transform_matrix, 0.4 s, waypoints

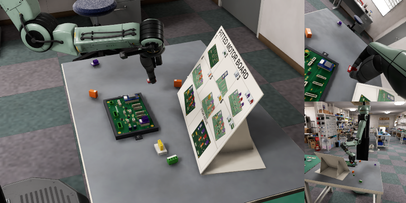R 567 -118 98, 14 0 -99, 21 98 3, 3, tips 20 40 148, 21 71 151, 8 54 77, -14 51 68. Base. Camera 160 -1238 819, 28 77 -57, 93 -36 -4
matrix: -0.967 0.214 0.136 0.567 0.216 0.976 0.002 -0.118 -0.133 0.031 -0.991 0.098; gripper: 0.003; thumb: 0.020 0.040 0.148; index: 0.021 0.071 0.151; middle: 0.008 0.054 0.077; ring: -0.014 0.051 0.068
base: 0.000 0.000 0.000

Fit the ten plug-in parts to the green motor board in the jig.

matrix: -0.985 0.113 0.128 0.504 0.116 0.993 0.021 -0.194 -0.125 0.036 -0.992 0.093; gripper: 0.000; thumb: 0.021 0.051 0.146; index: 0.023 0.061 0.148; middle: 0.008 0.054 0.076
